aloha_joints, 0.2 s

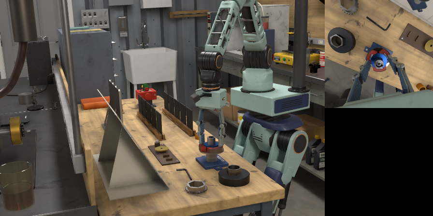R joints -33 31 -6 109 4 40 -3, 444 222 933, 1 0 -100, 47 -88 1, 63. Torso joints 391. Base. Camera 1286 1398 1419, -47 -85 -24, -87 49 -5
[-0.577, 0.541, -0.102, 1.898, 0.073, 0.695, -0.055, 0.46, 0.391, 0.000, 0.000, 0.000]

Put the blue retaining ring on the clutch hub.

[-0.577, 0.540, -0.102, 1.901, 0.073, 0.693, -0.055, 0.51, 0.391, 0.000, 0.000, 0.000]
